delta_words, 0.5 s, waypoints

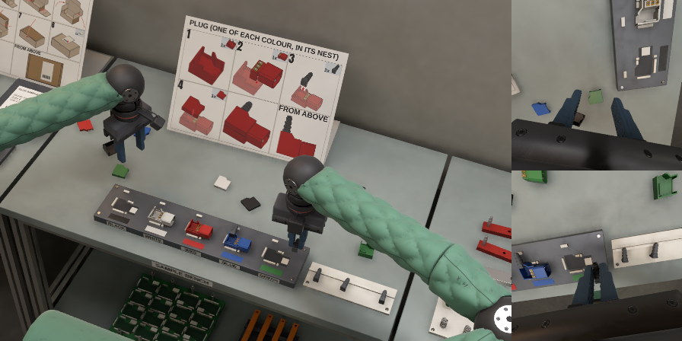R 156 1441 1147, 0 100 -1, 95 -1 -30, 11. L -233 1431 1401, 0 100 0, -67 0 -74, 49. Base. Camera 1532, 3 73 69, 100 -5 0

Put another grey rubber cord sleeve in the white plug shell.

R left 131 up 9 away 60 cw 2 close 11 L left 64 down 34 away 96 cw 14 B500500500
